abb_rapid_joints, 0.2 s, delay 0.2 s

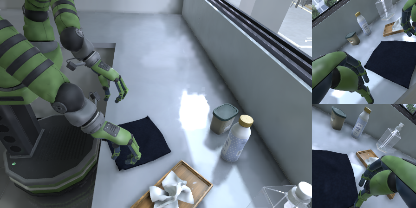R joints 55 21 17 108 -36 4 5, 551 -611 57, 4 0 -100, 95 -31 4, 32, tips 15 18 147, 23 64 144, 6 64 144. L joints -56 63 4 77 -66 45 88, 506 -361 95, 5 -1 -100, -97 23 -5, 31, tips 15 -18 147, 23 -63 143, 6 -64 143. Torso joints 460. Camera 596 -985 587, 11 76 -64, 99 -9 6
T_ROB_R: MoveAbsJ [54.5,21.3,16.9,108.0,-36.1,3.6,4.9], vmax, fine, tool0;
T_ROB_R: g_MoveTo 31.6;
T_ROB_R: Set_thumb [14.9,17.6,146.7];
T_ROB_R: Set_index [23.1,64.1,143.7];
T_ROB_R: Set_middle [6.3,64.2,143.8];
T_ROB_L: MoveAbsJ [-56.2,63.4,3.9,77.4,-65.7,44.6,88.3], vmax, fine, tool0;
T_ROB_L: g_MoveTo 31.0;
T_ROB_L: Set_thumb [15.0,-17.7,146.7];
T_ROB_L: Set_index [23.0,-63.4,143.3];
T_ROB_L: Set_middle [6.4,-64.1,143.5];
Set_torso [459.7];

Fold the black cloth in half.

T_ROB_R: MoveAbsJ [81.4,28.8,49.3,106.2,-35.0,12.3,-17.5], vmax, fine, tool0;
T_ROB_R: g_MoveTo 32.1;
T_ROB_R: Set_thumb [14.8,16.9,146.6];
T_ROB_R: Set_index [23.1,64.1,143.8];
T_ROB_L: MoveAbsJ [-58.4,72.7,5.7,64.8,-64.2,46.8,84.7], vmax, fine, tool0;
T_ROB_L: g_MoveTo 31.2;
T_ROB_L: Set_thumb [15.4,-17.8,146.6];
T_ROB_L: Set_index [23.1,-63.6,143.4];
T_ROB_L: Set_middle [6.4,-64.3,143.5];
